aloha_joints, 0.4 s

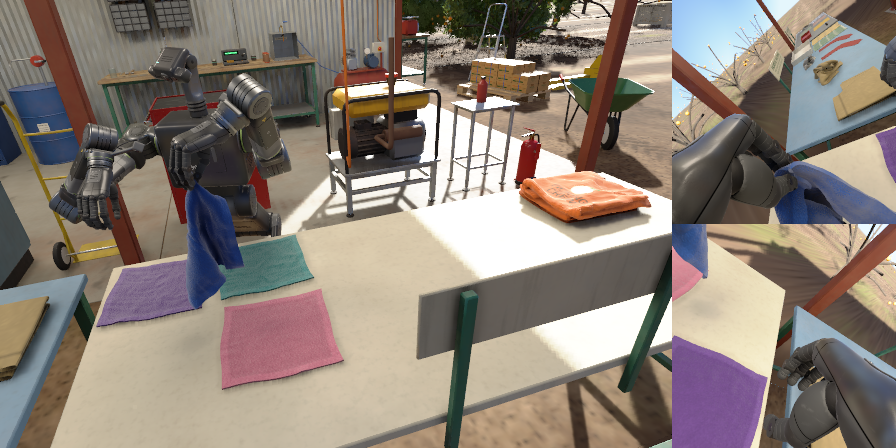R joints 73 23 -38 114 43 -116 47, 499 -116 1042, 3 1 -100, 99 10 3, 44, tips 15 17 124, 21 76 125, 4 76 125, -13 77 122, -27 79 109. L joints 96 16 -10 48 62 -100 -36, 643 185 1200, 16 -26 -95, -51 80 -30, 1, tips 14 -35 125, 21 -50 125, 4 -52 126, -13 -47 122, -28 -49 109. Torso joints 240. Base. Camera 1427 551 1516, -87 -7 -48, -4 100 -6
[1.680, 0.271, -0.179, 0.843, 1.086, -1.746, -0.634, 0.01, 0.014, -0.035, 0.125, 0.021, -0.050, 0.125, 0.004, -0.052, 0.126, -0.013, -0.047, 0.122, -0.028, -0.049, 0.109, 1.279, 0.410, -0.664, 1.985, 0.759, -2.020, 0.826, 0.46, 0.015, 0.017, 0.124, 0.021, 0.076, 0.125, 0.004, 0.076, 0.125, -0.013, 0.077, 0.122, -0.027, 0.079, 0.109, 0.240, 0.000, 0.000, 0.000]

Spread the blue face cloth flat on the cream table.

[1.680, 0.271, -0.179, 0.844, 1.085, -1.746, -0.632, 0.00, 0.021, -0.081, 0.098, 0.018, -0.024, 0.112, 0.005, -0.037, 0.118, -0.013, -0.048, 0.122, -0.028, -0.048, 0.109, 1.279, 0.411, -0.663, 1.986, 0.759, -2.020, 0.825, 0.46, 0.014, 0.017, 0.124, 0.021, 0.076, 0.125, 0.004, 0.077, 0.125, -0.013, 0.077, 0.121, -0.027, 0.079, 0.109, 0.240, -0.052, 0.098, 0.079]
